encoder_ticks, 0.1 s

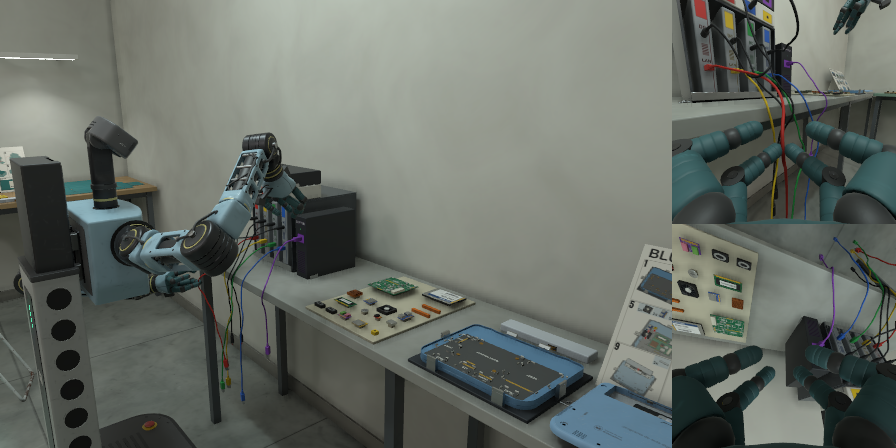R joints 139 80 -96 110 107 -96 -75, 434 -336 1016, 49 18 -85, -34 94 0, 36, tips 19 -26 111, 19 26 111, -19 18 131, -19 -18 131. L joints -51 20 -6 135 132 -32 -34, 324 81 741, 69 -70 17, -71 -71 0, 37, tips 19 27 111, 19 -26 111, -19 -9 128, -19 8 129. Torso joints 472. Base. Camera -317 -1495 1324, 60 77 -24, 79 -62 -1
3635,2961,953,3301,3261,961,1190,36,19,-26,111,19,26,111,-19,18,131,-19,-18,131,1471,2275,1975,3581,3547,1680,1661,37,19,27,111,19,-26,111,-19,-9,128,-19,8,129,472,0,0,2048

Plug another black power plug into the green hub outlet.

3635,2961,953,3301,3261,961,1190,36,19,-26,111,19,27,111,-19,19,131,-19,-19,130,1497,2279,2009,3547,3570,1656,1676,37,19,27,111,19,-27,111,-19,5,122,-19,-5,122,472,0,0,2048
